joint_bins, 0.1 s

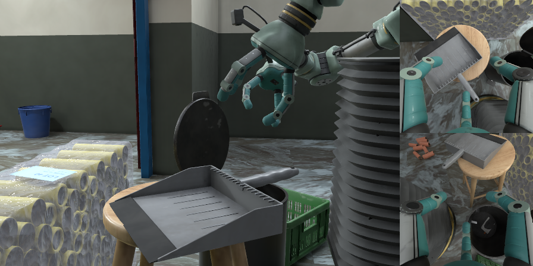R joints 52 43 -54 120 104 -77 135, 442 -50 591, 10 71 -69, 68 -56 -47, 84, tips 0 -50 147, 43 25 147, -43 25 147. L joints 118 45 -125 134 79 -76 -123, 492 207 642, 55 -2 -84, 39 -88 28, 99, tips 0 58 147, 50 -29 147, -50 -29 147. Torso joints 12. Camera 447 928 722, 17 -97 -19, -99 -17 0

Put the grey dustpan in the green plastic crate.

139 113 118 122 125 117 136 151 128 128 128 128 128 128 128 128 128 132 139 126 128 132 123 127 179 128 128 128 128 128 128 128 128 128 128
